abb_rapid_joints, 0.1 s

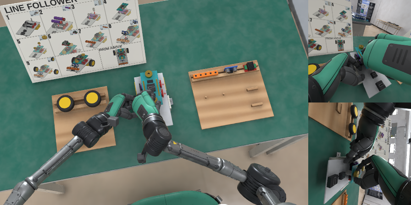R joints 33 10 -54 108 -16 -83 -5, 503 1 113, 50 -50 -70, 72 70 1, 9, tips 17 30 124, 23 62 125, 7 46 62, -10 43 56, -22 42 51. L joints 61 55 -83 105 68 -17 60, 493 47 77, -9 -75 -66, -99 13 0, 4, tips 16 -33 124, 16 -60 126, 6 -44 74, -10 -40 66, -21 -39 59. Torso joints 293. Base. Camera 171 58 1136, 30 -5 -95, -18 -98 0
T_ROB_R: MoveAbsJ [32.6,9.9,-53.7,108.2,-16.1,-83.1,-5.1], vmax, fine, tool0;
T_ROB_R: g_MoveTo 8.7;
T_ROB_R: Set_thumb [16.8,30.0,124.5];
T_ROB_R: Set_index [22.8,61.7,125.2];
T_ROB_R: Set_middle [6.7,45.6,61.7];
T_ROB_R: Set_ring [-9.9,43.4,55.5];
T_ROB_R: Set_little [-21.9,42.2,50.6];
T_ROB_L: MoveAbsJ [60.9,55.1,-83.2,104.5,67.9,-16.7,60.0], vmax, fine, tool0;
T_ROB_L: g_MoveTo 3.9;
T_ROB_L: Set_thumb [15.6,-32.8,124.1];
T_ROB_L: Set_index [15.5,-59.8,125.7];
T_ROB_L: Set_middle [6.4,-43.6,74.1];
T_ROB_L: Set_ring [-9.8,-40.2,65.8];
T_ROB_L: Set_little [-21.3,-39.3,59.5];
Set_torso [292.5];
Set_base [0.0,0.0,0.0];

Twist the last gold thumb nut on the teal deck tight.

T_ROB_R: MoveAbsJ [32.5,9.9,-53.8,107.9,-15.6,-83.3,-5.4], vmax, fine, tool0;
T_ROB_R: g_MoveTo 0.0;
T_ROB_R: Set_thumb [18.8,64.0,109.5];
T_ROB_R: Set_index [20.9,32.7,110.2];
T_ROB_R: Set_middle [6.7,45.6,62.7];
T_ROB_R: Set_ring [-10.1,43.7,55.4];
T_ROB_R: Set_little [-21.5,42.2,50.5];
T_ROB_L: MoveAbsJ [60.3,54.6,-83.3,103.9,66.9,-16.7,60.3], vmax, fine, tool0;
T_ROB_L: g_MoveTo 3.7;
T_ROB_L: Set_thumb [8.0,-33.3,123.5];
T_ROB_L: Set_index [14.5,-61.3,126.1];
T_ROB_L: Set_ring [-9.9,-40.3,66.5];
T_ROB_L: Set_little [-20.8,-39.1,59.5];
Set_base [-0.2,0.1,0.0];
